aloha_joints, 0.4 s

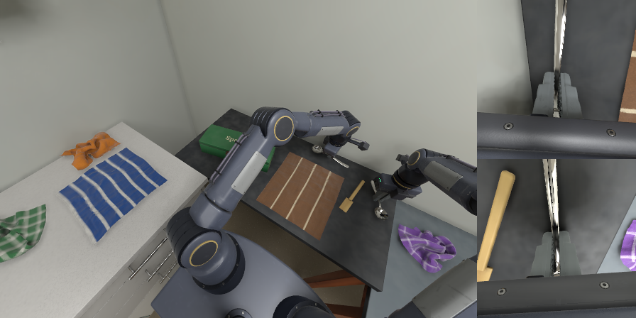R joints -4 48 -7 73 -17 60 -11, 580 -221 16, 0 0 -100, 34 -94 0, 6. L joints -15 66 11 51 -35 56 -64, 679 -6 26, 29 -10 -95, -95 12 -30, 5. Torso joints 522. Base. Camera 35 43 629, 50 36 -79, 58 -81 0
[-0.265, 1.149, 0.189, 0.896, -0.609, 0.977, -1.117, 0.05, -0.077, 0.829, -0.117, 1.278, -0.304, 1.056, -0.192, 0.05, 0.522, 0.000, 0.000, 0.000]

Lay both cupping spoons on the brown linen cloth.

[-0.266, 1.143, 0.190, 0.897, -0.607, 0.986, -1.120, 0.00, -0.080, 0.820, -0.117, 1.277, -0.303, 1.066, -0.193, 0.00, 0.522, 0.000, 0.000, 0.000]
